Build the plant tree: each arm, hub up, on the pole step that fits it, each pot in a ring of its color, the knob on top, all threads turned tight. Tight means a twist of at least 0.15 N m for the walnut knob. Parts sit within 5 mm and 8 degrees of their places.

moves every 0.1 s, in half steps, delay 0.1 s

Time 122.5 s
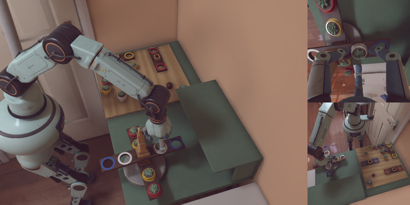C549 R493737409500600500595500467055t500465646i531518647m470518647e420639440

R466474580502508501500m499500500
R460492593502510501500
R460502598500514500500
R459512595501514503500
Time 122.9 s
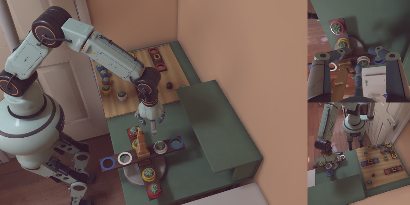C549 R486734425501600500592499462055t500464646i531518647m469518647e414632447

R459516595501514503500
R462518594502514501500
R462520594502514501500
R461522596502514501500
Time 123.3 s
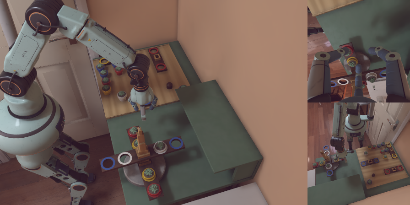C549 R477737446500600500588500452055t500464646i531518647m469518647e408625456

R461524596502514501500
R462522594502514501500
R462522594500514500500
R461522596501514498500
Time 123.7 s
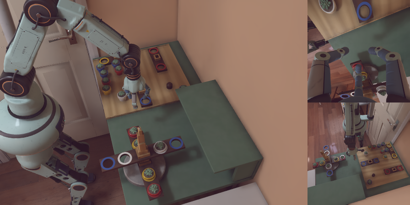C549 R469742466500600499582500442055t500464646i531518647m469518647e404623464

R463522595503514499500
R463522595502514501500
R463522595502514501500
R461520599502514501500
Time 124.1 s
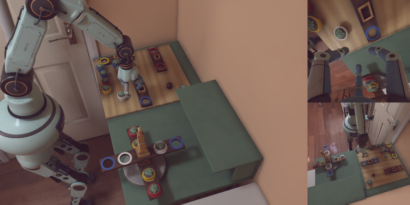C549 R461747487500600499575499434055t500464646i531518647m469518647e402622472

R462518597502514501500
R465518596502514501500
R465516596502514501500
R466516599503514499500
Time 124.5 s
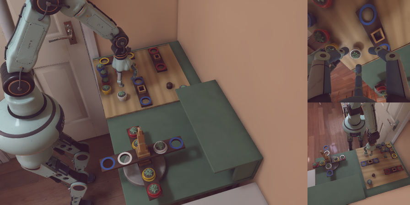C549 R452751509500600499567499426055t500464646i531518647m469518647e402623481

R465514596503514499500
R464514598502514501500
R465514596502512501500
R467512600502508501500
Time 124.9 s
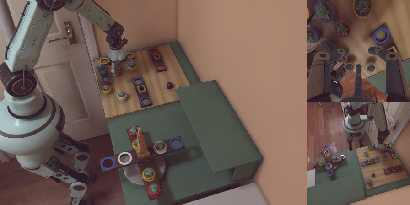C549 R444755530500600499559499419055t500464646i531518647m469518647e401626492

R467512597502504501500
R466512595
R470510585
R477508566
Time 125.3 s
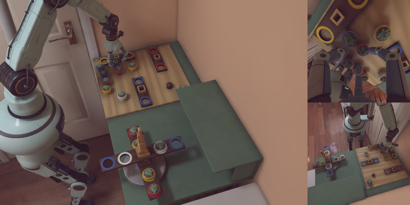C549 R437757551500600499557499418055t500464646i531518647m469518647e400631504

R487508544
R493504522
hold
hold
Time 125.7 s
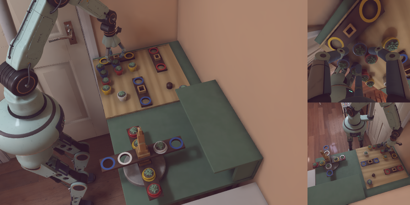C549 R434758559500600500557500418055t500464646i531518647m469518647e399634510

hold
hold
R503510499
R504524498
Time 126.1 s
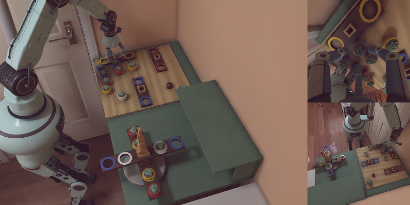C549 R434759559500600500557500418055t500464646i531518647m469518647e399634509

R505536496
R504540498t500505500i496497500m505497500
R501536498t500510500m509495500
R500526500t500506500i496497500m504498500
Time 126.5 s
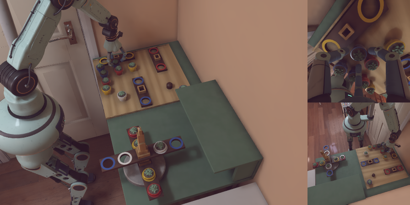C549 R435766558500600500557500418051t500467646i529517647m471516647e401638512

R500514500t500504500i496498500m505498500
Rt500498500i496498500m501500500
Rt500506498i492496497m509495497
Rt500519493i479488490m523486489
R500498500t500529487i468482481m534480479
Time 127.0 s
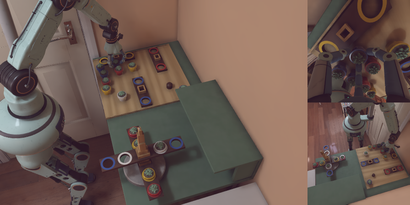C549 R435769558500600500557500418044t500470646i525514647m474515647e402640513

R500482500t500528486i468482480m534480478
R501464498t500526488i470483482m532480480
R506440487t500524488i471483483m530481481
R515424472t500523489i472484484m529481482
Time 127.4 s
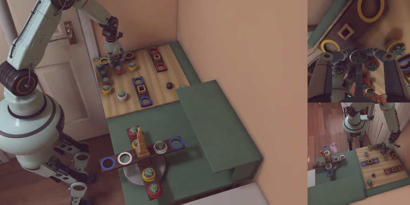C549 R435765558500600500557500418040t500472646i524514646m476515646e401637512

R529426450t500523490m529481483
R539440430i473484485
R548456417
R550470413
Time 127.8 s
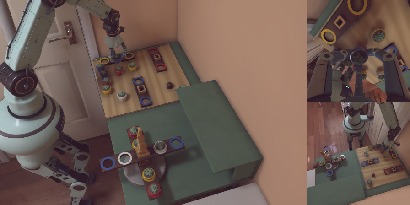C549 R442749546500600500557500418040t500472646i524514646m475515646e399627498

R551482409
R549486408t500522490i474484485m528481483
R551490409
R549494408
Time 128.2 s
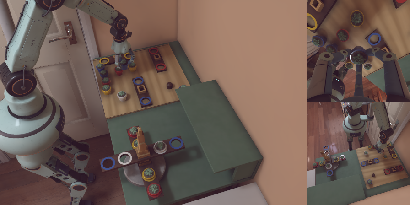C549 R452745529499600501557501418040t500472646i524514646m475515646e400625490

R549496408
R550496406
R550496406
R549498408
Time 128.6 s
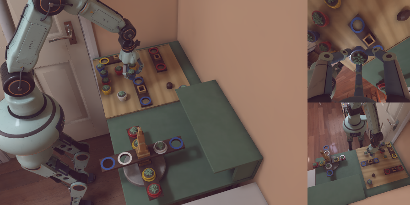C549 R463744508499600501557501418041t500472646i524514646m475515646e404624481

R550498406
R547496407
R547494407i473485485m527480483
R547494407
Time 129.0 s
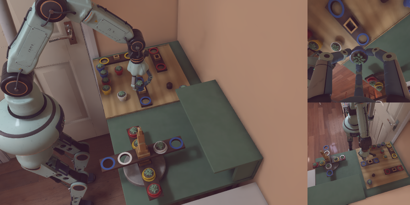C549 R474743488499600501557501418041t500472646i524514646m475515646e408626474

R547494407
R545494406498500499500
R547492404
R544492407
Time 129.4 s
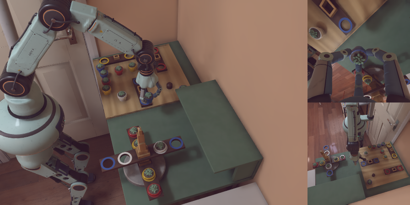C549 R485742465499600501557501418041t500472646i524514646m475514646e415631463

R545490406
R545490406
R544490407
R545488406
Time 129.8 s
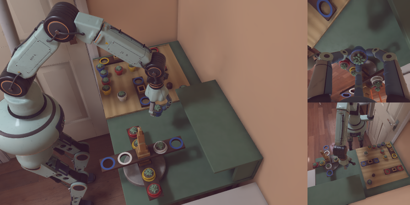C549 R494740447499600501557501418041t500472646i524514646m475514646e419635457

R544488405t500523490i475484485
R544490405
R542490408
R537490419
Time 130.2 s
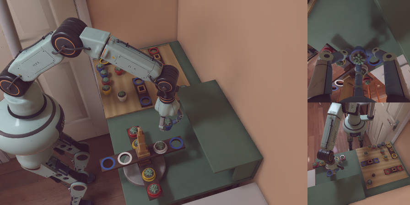C549 R504737426499600501557501418040t500472646i524514646m475514646e426645447

R529494436
R520498458
R509500482
R503500495
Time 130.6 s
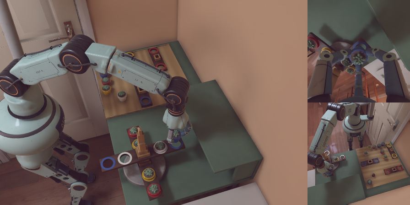C549 R510736412499600501557501418040t500472646i524514646m475514646e431655440

R500498500499500497500i475483485m528480482
hold
R500500500
hold
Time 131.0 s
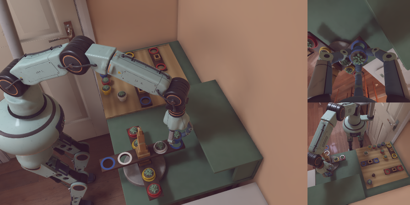C549 R511736411500600500557500418040t500472646i524513646m475514646e431654439

hold
hold
R500510500
R501524498
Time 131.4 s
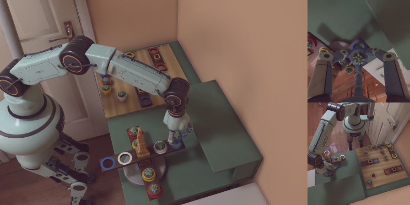C549 R511736411500600500557500418040t500472646i524513646m475514646e431654439

R501536498
R500540500t500518492i480488490m522484488
R500536500t500506498i493496498m508494497
R500526500t500499500i501500500m499501500
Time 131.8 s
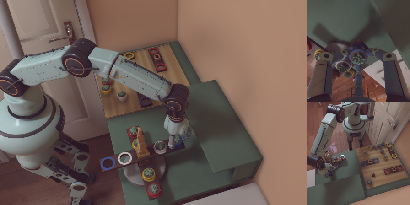C549 R511744411500600500557500418041t500471646i524513646m475514646e432657439

Rt500497500i503502500m498502500
Rt500496500i504502500m496503500
R500500500t500495500i505503500m495503500
Rm496502500
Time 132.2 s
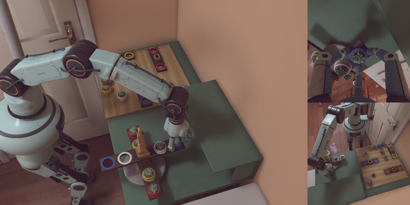C549 R511746411500600500557500418051t500466646i528516646m471517647e433658439

R500498500m498501500
R500482500
R499466502t500494500i506504500m495503500
R493460512t500482500i516510500m485509500
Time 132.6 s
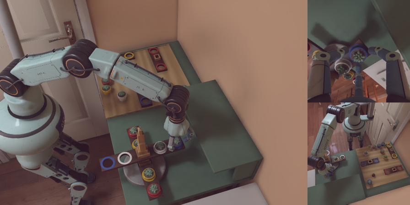C549 R511744411500600500557500418056t500464646i531517646m469518647e432658439

R483462527t500479500i518511500m482511500
R466474554t500485500
R455492575i507504500
R448506586
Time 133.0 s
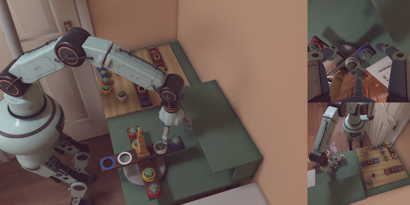C549 R506737420501600500557500418097t500443647i548528646m452528647e428648443

R447514587
R447520587
R447524587501498503500
R448526590501496503500
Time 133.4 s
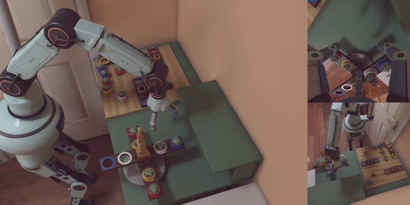C549 R494741439501600500557500418099t500442647i550529647m450529647e420637452

R449526588500494500500
R448528590500492500500
R449528588502490501500
R451530589502490501500
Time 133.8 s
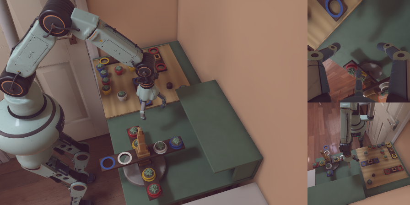C549 R482747458500600499561499421099t500442647i550529647m450529647e415631461

R452530590502492501500
R453530589502492501500
R452530590502492501500
R455528590500492500500
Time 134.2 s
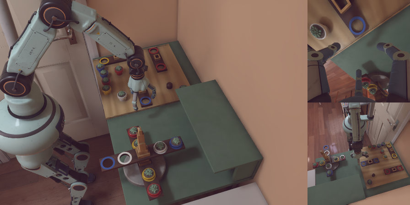C549 R470755480500600500567500426099t500442647i550529647m450529647e412629471

R457526591500492500500
R459526588502492501500
R464524579502494501500
R475520562502496501500
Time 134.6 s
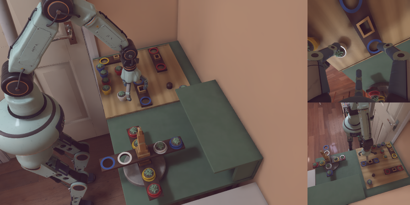C549 R461760499500600499571499430099t500442647i550529647m450529647e411630481

R483516541502496501500
R493508519
hold
R500500500
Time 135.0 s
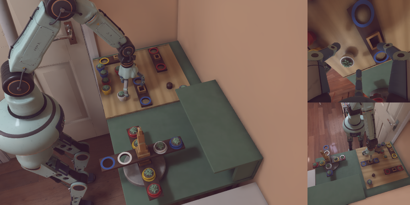C549 R459762505500600500572500431099t500442647i550529647m450529647e411631484

hold
hold
R497512501
R496524502
R497530501
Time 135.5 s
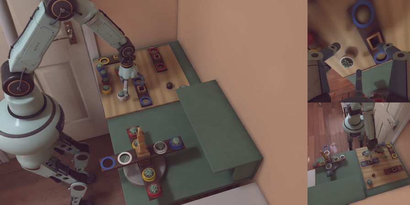C549 R459764505500600500572500431099t500442647i550529647m450529647e412632484

R498532499
R498528499
R497522501
R488510497
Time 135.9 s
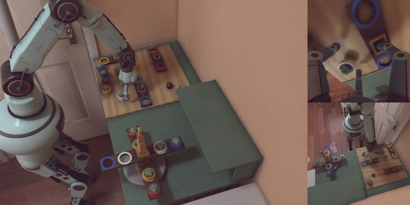C549 R458770505500600500572500431099t500442647i550529647m450529647e415635485

R474504493
R466500490
R460500489
R464498489
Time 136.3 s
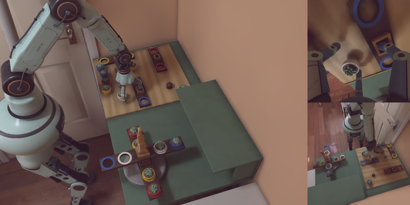C549 R454771503500600500572500431100t500442647i551529646m450529647e414634485

R470498491
R484490495
R497480501
R502472501
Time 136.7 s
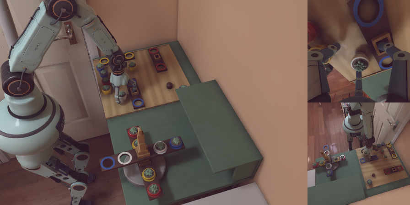C549 R448770502500600500572500431100t500442647i551529647m450529647e411631484

R502468501
R500480500
hold
hold
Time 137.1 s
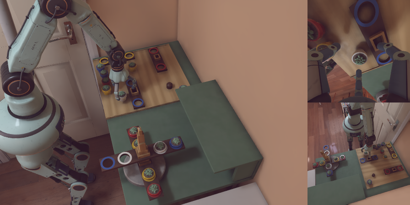C549 R448765502500600500572500431100t500442647i550529647m450529647e408628483

hold
hold
R503496499500486500500t500489500i509505500m490505500
R506496499500472500500t500476500i519511500m481511500
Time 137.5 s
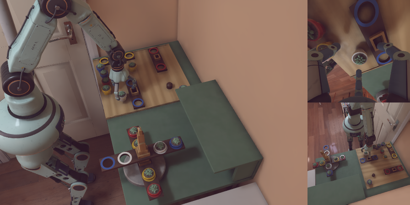C549 R448765502500600500573500432101t500442647i551529647m450529647e408628483

R506496499500466500500t500480500
R506498499500464500500t500490499
R507498500500466500500t500498500
R507498500500466500500
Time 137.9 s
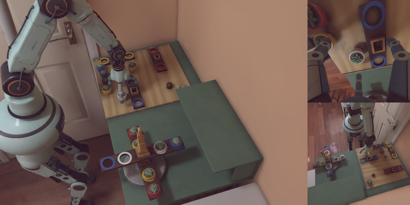C549 R449764502500600500588500453142t500420647i569540646m431540647e408628483

R507498497500466500500
R505500496500466500500t500502500
R506502499498466499500t500503500
R507502500498464499500t500503500
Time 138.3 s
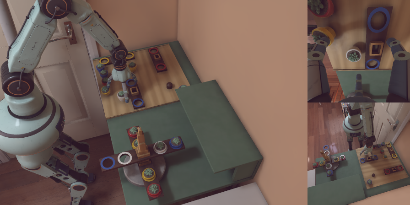C549 R451763501498600500598502480142t500419646i570540646m431540647e408628482

R506502502498464499500t500503501
R506500502500466500500
R502500504501466498500t500500501
R500500504501466498500t500499500
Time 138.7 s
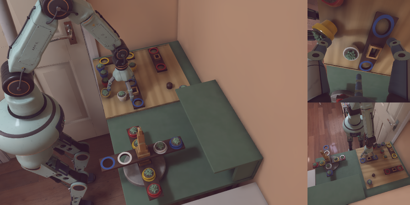C549 R452763502498600500600502503142t500421647i570540646m431540647e409628482

R498500506500466500500
R497502508500468500500
R497502505500482500500
hold
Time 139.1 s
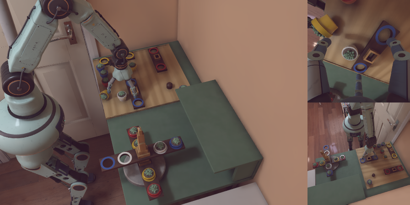C549 R452763503499600500596501527142t500420647i570540646m431540647e409629483

hold
R501500498500500500500
hold
R500500500
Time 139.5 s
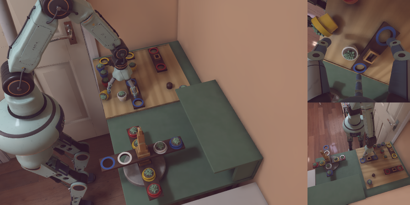C549 R452763503499600500596501527142t500420647i570540646m431540647e409628483

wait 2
R500516500
R498532499
R498542499
R500540500t500505500i495497500m504497500
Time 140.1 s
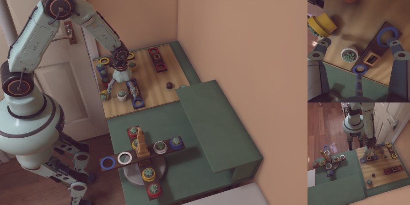C549 R451767503498600500596502527142t500420647i570540646m431540647e411630484

R500534500
R500524500t500504500i496498500m504498500
R500512500t500503500m504498500
Ri500500501m500501500
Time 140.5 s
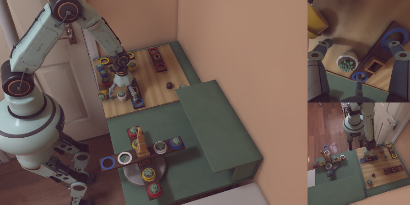C549 R451774503498600500596502527135t500425647i565538646m435538647e415635486

Rt500502500i501500500m499501500
Rt500503500i501500500m498501500
hold
Rt500503500
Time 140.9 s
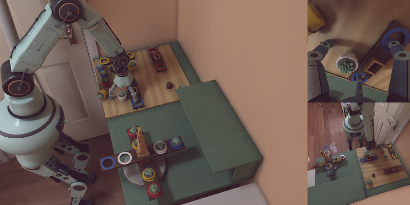C549 R451775503499600500596502527133t500428647i566538647m435538646e415635486

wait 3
Rt500498500i497499501m503498501
Rt500503501i491495502m509495502
Rt500501500i496498500m504497500
Ri502501499m498501499
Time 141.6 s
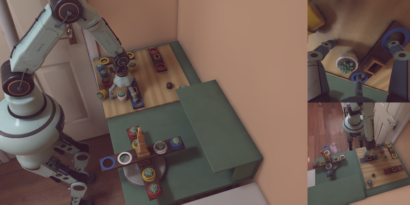C549 R451775503499600500596501527125t500432647i562536648m438536648e415635486

Rt500500499m496502499
hold
Rt500502500
Rt500503500
hold
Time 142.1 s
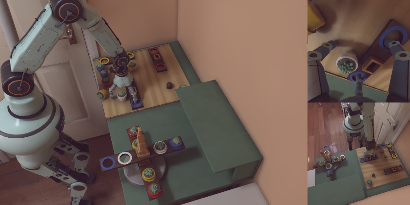C549 R451775503499600500596502527128t500435647i565538646m435537647e415635486

Rt500501500
hold
Rt500499500
hold
Rt500498500i495497501m504498501
Ri496498500m503498500
Rt500501500i495497500m504498500
Rt500501500i496498500m503498500
Ri500501500m504498500
Ri501501500m500501500
